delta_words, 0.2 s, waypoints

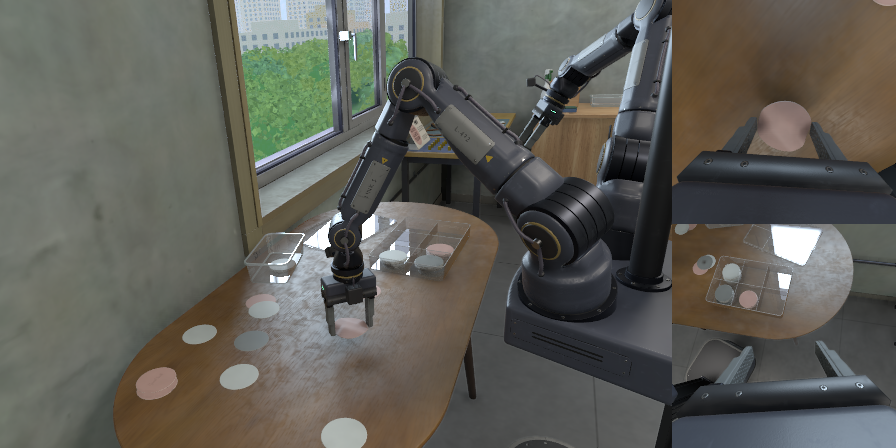R 551 335 1435, -50 86 9, 18 0 98, 88. L -5 600 908, 0 100 0, 95 0 31, 76. Base. Camera 1398, -2 37 93, 100 6 0

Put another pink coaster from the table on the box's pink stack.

R right 0 L right 28 up 9 away 44 tipaway 0 close 1 B500500500
